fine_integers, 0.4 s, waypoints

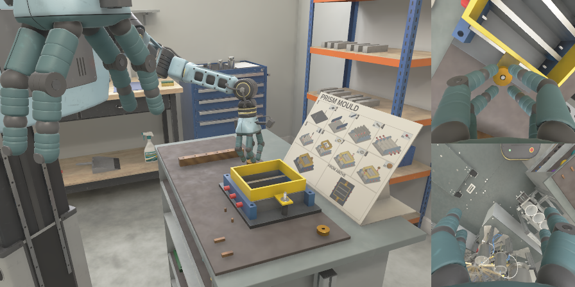R 426 -197 455, 0 0 -100, 0 100 0, 112, tips 19 -66 131, 19 66 131, -19 66 131, -19 -66 131. L 300 515 101, 14 -13 -98, -15 -98 11, 13, tips 18 15 131, 19 -14 131, -19 -14 131, -19 15 131. Base. Camera 657 -402 539, -43 82 -37, 89 46 -3
42610,-19735,45466,40,31393,-1,11170,1858,-6586,13115,1857,6570,13121,-1857,6570,13121,-1857,-6570,13121,30009,51541,10119,30058,-2163,2189,1271,1831,1459,13108,1857,-1432,13121,-1857,-1446,13126,-1857,1457,13131,0,0,0

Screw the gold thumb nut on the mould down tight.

42697,-19688,45446,37,31407,-1,11170,1858,-6583,13116,1857,6567,13123,-1857,6567,13123,-1857,-6567,13123,30094,51555,10083,26099,14006,868,1301,1834,1405,13128,1857,-1413,13107,-1857,-1358,13135,-1857,1462,13146,3,-1,1
